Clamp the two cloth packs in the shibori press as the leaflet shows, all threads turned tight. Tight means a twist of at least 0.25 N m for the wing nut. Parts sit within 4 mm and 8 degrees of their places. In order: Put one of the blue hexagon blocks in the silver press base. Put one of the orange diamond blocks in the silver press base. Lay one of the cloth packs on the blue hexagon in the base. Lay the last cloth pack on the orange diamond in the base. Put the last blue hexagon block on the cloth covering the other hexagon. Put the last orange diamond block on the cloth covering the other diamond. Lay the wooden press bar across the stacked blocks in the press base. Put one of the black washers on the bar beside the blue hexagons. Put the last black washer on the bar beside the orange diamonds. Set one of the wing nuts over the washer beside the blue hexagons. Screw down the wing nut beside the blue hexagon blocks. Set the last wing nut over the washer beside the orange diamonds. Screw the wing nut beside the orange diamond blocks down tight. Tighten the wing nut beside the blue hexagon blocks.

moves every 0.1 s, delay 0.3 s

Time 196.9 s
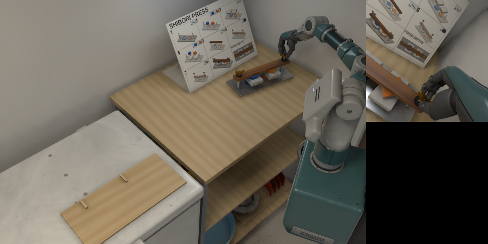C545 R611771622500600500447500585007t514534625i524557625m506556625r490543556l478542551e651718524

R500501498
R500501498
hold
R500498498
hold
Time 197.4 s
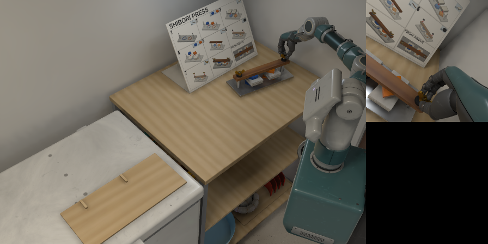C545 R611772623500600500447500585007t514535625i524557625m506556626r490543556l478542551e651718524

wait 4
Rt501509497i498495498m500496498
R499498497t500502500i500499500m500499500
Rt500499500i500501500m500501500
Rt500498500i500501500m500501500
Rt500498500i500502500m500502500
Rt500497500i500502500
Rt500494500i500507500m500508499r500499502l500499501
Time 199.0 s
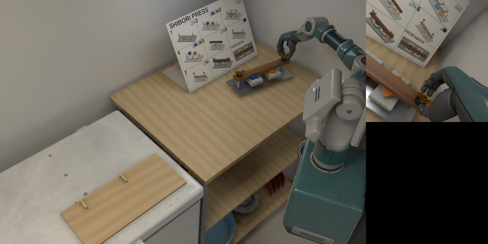C545 R611771622500600500447500585026t515527625i524567625m506569625r490540559l478540553e651718524

R500496499501501500500r500500502
R500487499502503500500r500500502
R500480499504509501500r500500502
R499482499508518502500r500500502
R498488499512525502500r500500502e513492490
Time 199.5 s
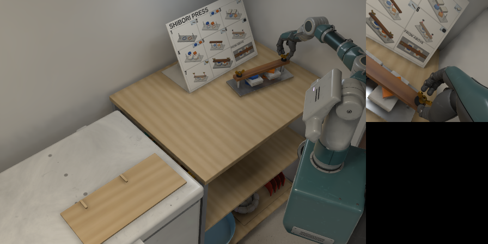C545 R611769623500600501449498586026t515526624i524567625m506567625r490540564l479539559e652718523

R497494499514528503500e511496491
R496496500514528504500e505499496
R496498501513527503500e498501502
R496498501513526503500e494502505
R497498501510518502500e493505507
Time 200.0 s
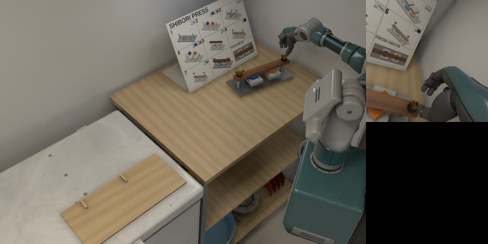C545 R610764624500598522488479597026t515526624i524567625m506567625r490540566l479539559e658715518

R499498500505508501500
hold
hold
hold
hold
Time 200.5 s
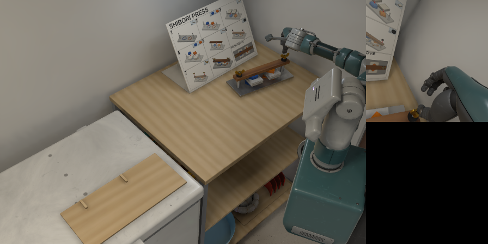C545 R609763625505594534513465593026t515526624i524567625m506567625r490540566l479539559e657716520

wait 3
Rt501500500i500502500
Rt520509500i501517501m501508502r500500502
Rt543528490i502542496m501528504r499503524l500498508
Rt550547474i502558484m500559496r495536552l495511534
Rt531558459i501554475m498571480r493589540l486548543
Rt497555457i500536476m498551479r494596511l478577522
Rt490534472m498524484r497567484l484569496
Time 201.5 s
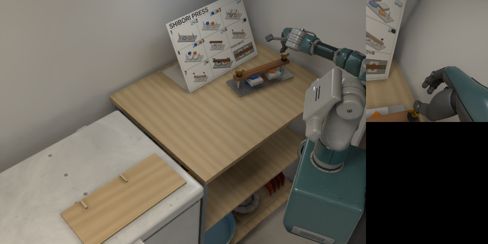C545 R609763625505594534513465593034t546541621i526595625m507585629r490539580l479538564e657716519

Rt491516486i499503498m499509491l491533488
R500500499t498500500i495484514m499493505r500506494l499509493
Rt496484511i490453528m499446518r501471515l501491506
Rt488469514i491425524m500405496r504421508l509455511
Rt476457507i496427511m502410463r507405471l517427488
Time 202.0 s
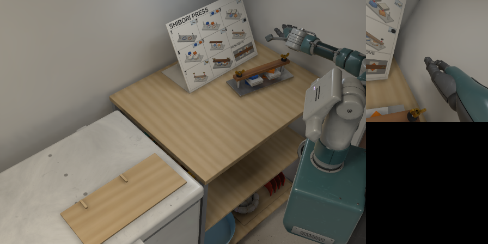C545 R609763625505594534513465593027t559603574i526641601m504648607r483639603l458615592e657716519

Rt470458496i500454500m504449454r506433452l516436462
Rt477470494i501481497m502486472r503476456l514469461
Rt486484495i500494499l506495479
Rt493494498i501496499m500500494r500500493l502499494
R500501499t498498498l500500495
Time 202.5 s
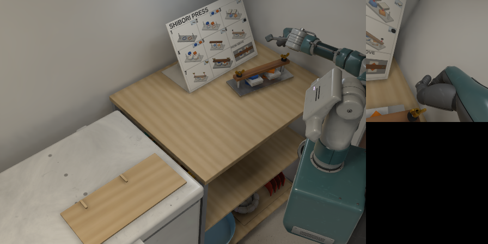C545 R609763625505594534513465593000t532555585i517555626m506544583r490541578l476540574e657716520

R498506500500501500500t498498499i500497499m500500496
R497511500t499499499
R499513500
R503513500
R506510500
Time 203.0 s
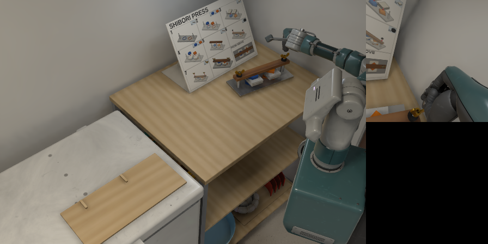C545 R609765625505594534513465593000t522544581i517549625m506544575r490540566l477538560e656716520

R509506499
R512502496
R513500492
R511500487
R507500484i500498500
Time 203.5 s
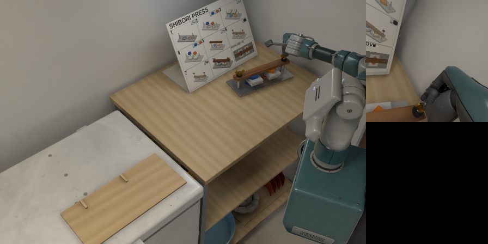C545 R612770626505594534514465593000t521544580i517548625m506543574r490540566l477538559e657716519

R503500481i500498499
R496499481
R488499485i501496499
R482499491
R479500498
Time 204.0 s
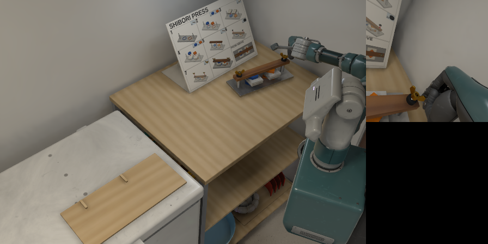C545 R615771619505594534514465593000t521544580i517550625m506543574r490540566l477538559e662715515

R480500505i500499500
R484500511
R489499515
R497499517
R505499517
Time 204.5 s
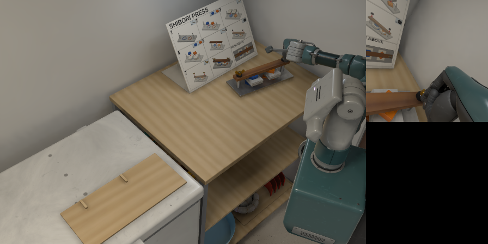C545 R608771618505594534514466593000t521544580i518546624m506543574r490540566l477538559e658715518

R512499514i499504501
R516499509i499505502
R519500502i499505502
R520500495i499505502
R518500488i499506502
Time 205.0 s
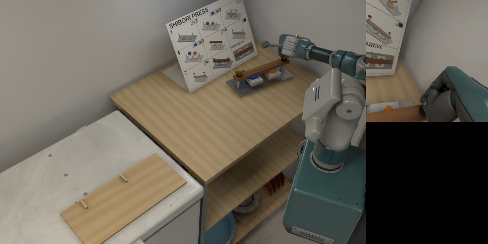C545 R608771626505594534513466593000t521544580i518543622m506543574r490540566l477538559e654715521

R514500483i499505502e513501489
R506499479e512502489
R498499479
R490499482i500501500
R485500487i500498500
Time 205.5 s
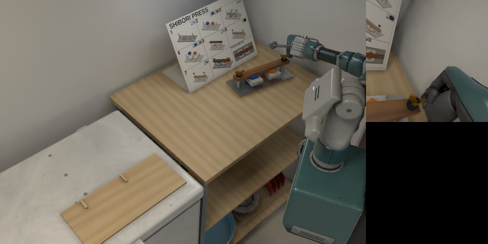C545 R616771622505594534514465593000t521544580i516553626m506543574r490540566l477538559e661715516

R481500494i501496499
R480500501i501494498
R481500508i501494498
R485499513i501495498
R492499517
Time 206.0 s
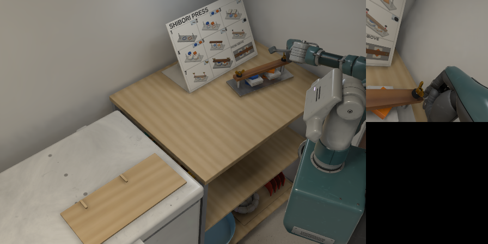C545 R611771616505594534514465593000t521544580i516554626m506543574r490540566l477538559e660715516

R500499518i500499500
R508499516i499504501
R514500512
R519500505i499504502
R521500499i499506503
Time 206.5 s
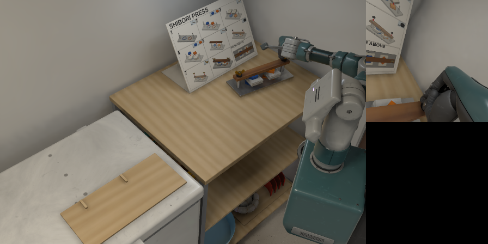C545 R606771624505594534513466593000t521543580i518543623m506543574r490540566l477538559e654716521

R519500492
R516500486i499505502
R510500481
R503499479e511502490
R494499480
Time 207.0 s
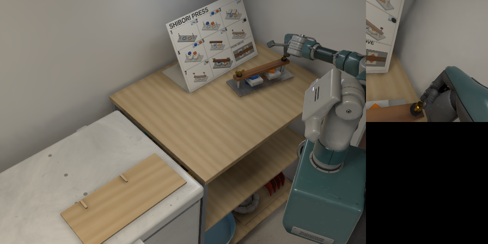C545 R614771625505594534513466593000t521544580i517548625m506543574r490540566l477538559e658715518

R488499484i500497499
R482500490i501494498
R480500497i501493498
R480500504i501492498
R483500510i501493498
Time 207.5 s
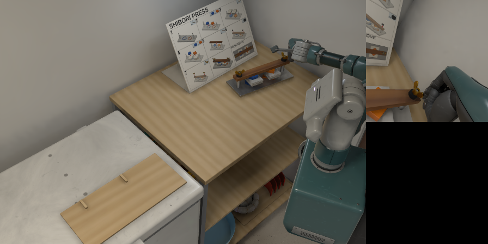C545 R614771617505594534514465593000t521544580i516553626m506543574r490540566l477538559e662715515

R489500515i500498499
R496499518
R505499518i499504501
R511499514i499505502
R517499508i499506502
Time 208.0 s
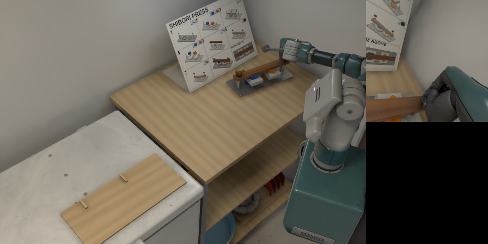C545 R606771621505594534513466593000t521543580i518543623m506543574r490540566l477538559e655716521

R519499502
R520499495i499503501
R518499489i499503501
R514499484i499504501
R507500480
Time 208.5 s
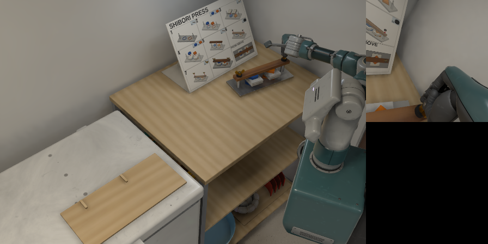C545 R611771626505594534513466593000t521544580i518545624m506543574r490540566l477538559e656715520

R499500479i500501500e508503493
R491500481i500501500
R484500487i500501500
R481500494
R479500501
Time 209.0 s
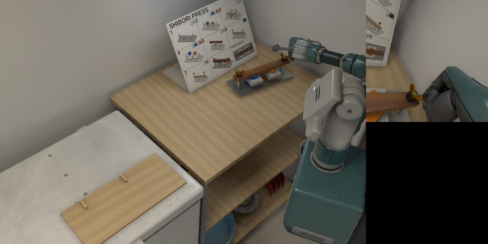C545 R616771618505594534514465593000t521544580i517549625m506543574r490540566l477538559e662715514

R481500507
R486499513i499504501
R493499516
R501499517i499504501
R505500514
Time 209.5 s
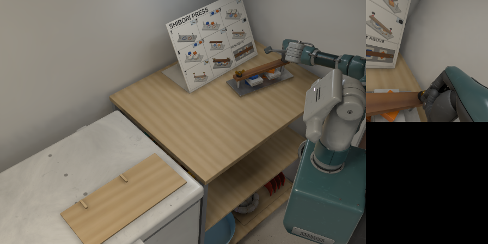C545 R607772618505594534514466593000t521544580i517546624m506543574r490540566l477538559e657716519

R503499505
R500499498i498508503
Ri499506502
Ri499506502
hold
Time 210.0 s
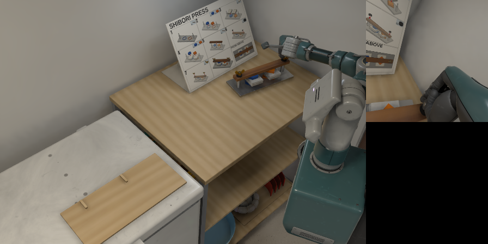C545 R607772624505594534513466593000t521544580i518546624m506543574r490540566l477538559e655716521

hold
hold
R502500501i499505501
R503500503
R504500503
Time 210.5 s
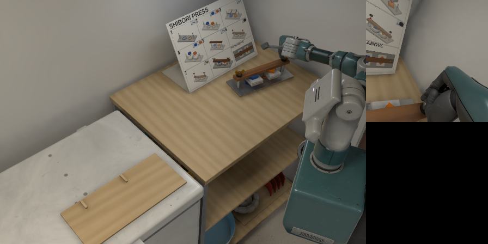C545 R607772624505594534513466593000t521544580i517548625m506543574r490540566l477538559e655716521

R504499502
R505499502i499507502
R506499502
R506499501
R506499500i499507502
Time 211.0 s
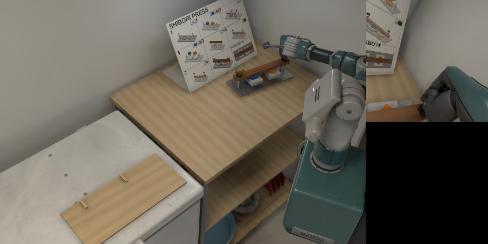C545 R608772625505594534513466593000t521544580i517547624m506543574r490540566l477538559e654716521

R506500500
R507500499
R507500498
R506499497i499503501
R505499497
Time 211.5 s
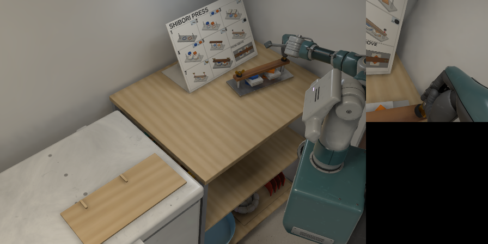C545 R610772626505594534513465593000t521544580i517550625m506543574r490540566l477538559e655716521

R505499496i499501500
R505500496i499501500
R505500495i499501500
R505499495i499500500
R504499494i500499499
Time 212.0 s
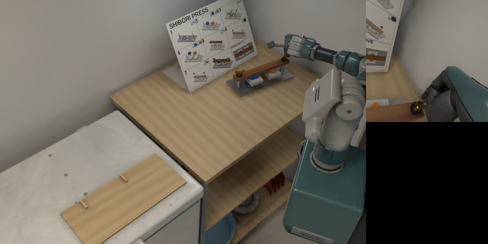C545 R613772626505594534513466593000t521544580i516552626m506543574r490540566l477538559e657715519

R503499494i500496499
R502500494i501493498
R502499494
R501499493i501493498
R500499493i501493498
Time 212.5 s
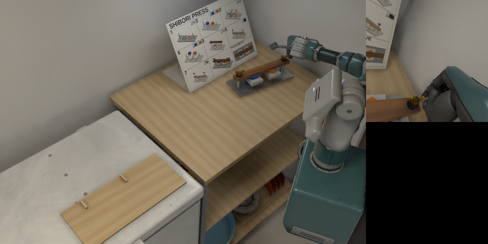C545 R615772624505594534514465593000t521544580i516555627m506543574r490540566l477538559e659715517

R499499493i501492498
R499499493i501491497
R500499499i501492498
hold
Ri501492497
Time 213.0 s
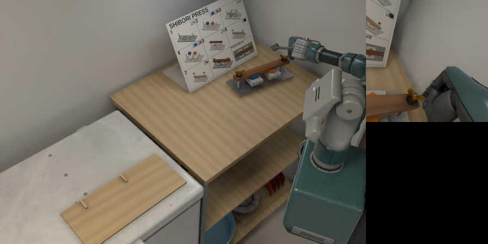C545 R616772621505594534514465593000t521544580i516553626m506543574r490540566l477538559e660715516

R499499498i501491497
hold
hold
R494499502
R490498506500499500500
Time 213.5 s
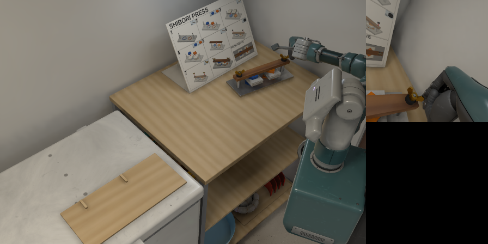C545 R617772622505594534514466593000t521544580i517548625m506543574r490540566l477538559e660715516

R488492506i501494498
R491486504498500501500
R497485503490501502500
R500488503482501503500i499503501
R501491503477500503500i499504502
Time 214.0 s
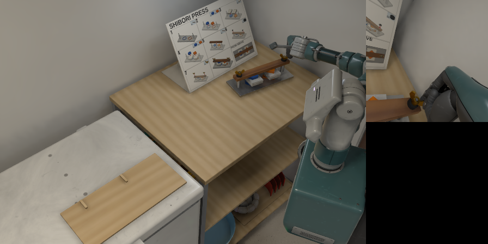C545 R613770624505594534513466593000t521544580i518544623m506543574r490540566l477538559e658715519

R501493501478500503500
R500495499486500502500
hold
R500498497499500500500
hold
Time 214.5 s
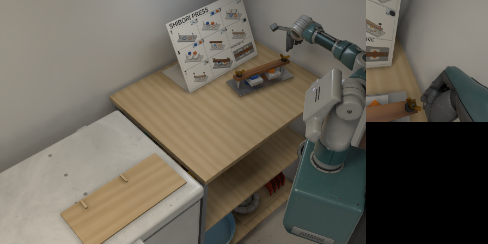C545 R614765625500600502516498599000t521544580i517547624m506543574r490540566l477538559e650715525

hold
R500490499
R500478499
R501467498
R500462498
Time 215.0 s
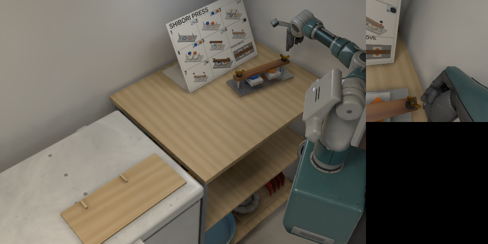C545 R614765624500600500516500599000t521544580i517547624m506543574r490540566l477538559e649715525

R500459498
R500459498
R500462498
R500469499e487504508
R500482499
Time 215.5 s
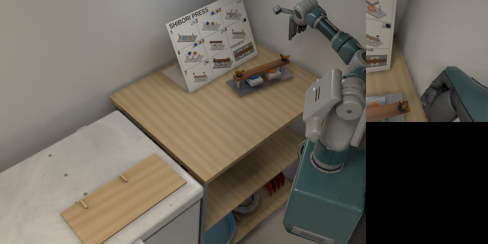C545 R614747624500600500516500599000t521544580i517547624m506543574r490540566l477538559e647714526

R500493499
hold
hold
Rt500500502i500503501
Rt499498517i499518504m500501511r500499505l501500501
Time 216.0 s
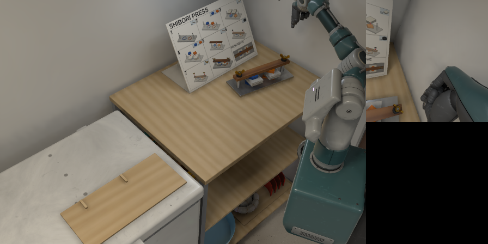C545 R614736625500600500516500599000t521544580i517547624m506543574r490540566l477538559e644715528

Rt497481538i500538504m498514534r500501524l501497514
Rt495458541i502548500m498537547r498527550l499510539
Rt495448526i504536498m498558538r498555550l495543547
Rt497462508i504524496m500544518r497564530l493566528
Rt499481498m500529503r500537508l496552507
R500499498t500493498m500512499r500518498l499525495
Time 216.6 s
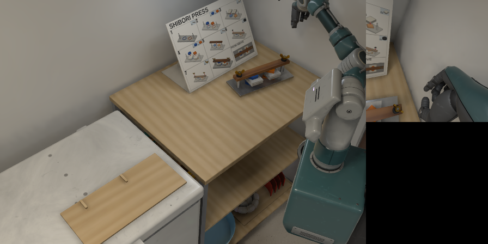C545 R614736625500600500516500599044t517518622i518590628m504565617r488549605l477539587e644715528

Rr500508498l500509496
Rl500506497
Rr500503499
hold
hold
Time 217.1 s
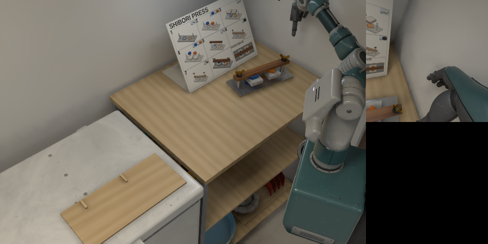C545 R614736624500600500516500599096t515489623i521604625m504606625r487605622l472601604e644715528

hold
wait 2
R496508498501503503500t500508501i500497500m500496500r500495500l500497502
R493519497501506505500t500514501i500491500m500490500r500490500l500493504
R492532496501508506500t499516501i500490500m500487500r500488500l500492504
R491541496502508506500t499513500i500492499m500487500r500488500l500491504
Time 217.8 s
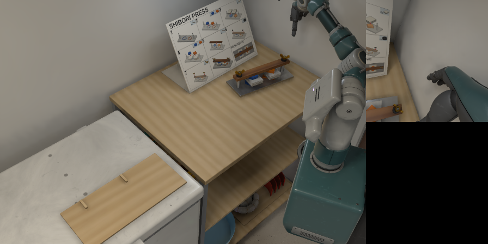C545 R613737624499600500517500599096t516490623i521603625m504605625r487605621l472604602e645715528

R492546497502507506500t500513500i500492499m500488500r500487500l501491504
R493546497501506505500t500514500i500488500m500488500r500487500l501492503
R495538497501504504500t500508500i500488500m500488500r500488500l500489502
R496528498501503502500t500505500i500488500m500489500r500489500l500487501
R499514498t500502500i500495500m500495500r500495500l500490500
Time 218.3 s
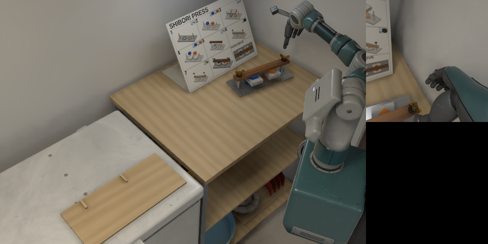C545 R608758623489599504530500596059t515512624i521587625m504586625r487585621l473591609e650715525

Rt500502500i500495500m500496500r500496500l500498499
R500499498500500501500t500498500i501500500m500500501l500498499
Rt500503500i500497500m500498500r500499500
Rt500501500i500499500
R500500499t500506499i500497499m500498499r500496500l500495500
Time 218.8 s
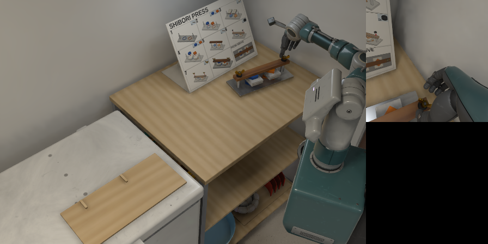C545 R608766623487599505532500595043t515517624i521575625m504576625r487575621l473578609e650715524

R500504499t500502500i500498500m500498500r500498500l500497500
R500508499t500504500i500496500m500495500r500495500l500494500
R500511500t500503500r500495500l500494500
R500511500t500504500i500496500m500495500
R500507499500499499500t500504500i500496500m500495500r500495500l500495500
